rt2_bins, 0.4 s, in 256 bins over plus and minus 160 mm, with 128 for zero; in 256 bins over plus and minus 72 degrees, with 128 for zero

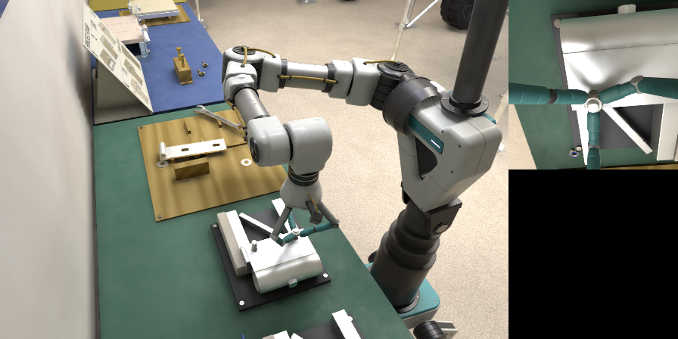R 419 41 49, 0 0 -100, 85 -53 0, 14, tips 0 -13 166, 12 7 167, -11 7 167. Base. Camera 658 509 730, -21 -72 -66, -96 28 0

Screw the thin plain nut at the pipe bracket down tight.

0 127 128 128 128 128 37 255 128 128 128 128 128 128 128 128 128 128 128 128
